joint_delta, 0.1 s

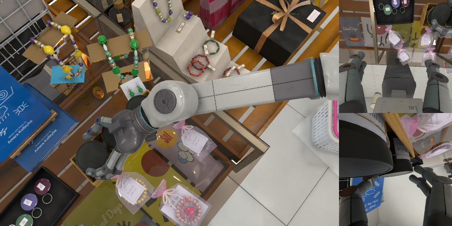R joints -59 127 42 102 -11 21 16, 615 -116 86, 35 74 -57, -86 50 11, 73, tips 0 -47 145, 12 47 146, -12 38 147. L joints 124 27 -98 85 -65 97 -32, 487 53 241, 0 0 -100, 0 -100 0, 126, tips 0 75 145, 12 -74 147, -12 -74 147. Torso joints 284. Camera 396 -119 742, 23 -27 -94, -74 -67 1

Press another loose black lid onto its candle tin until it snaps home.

R500500500500500500500512t500495500i500504500m500512500
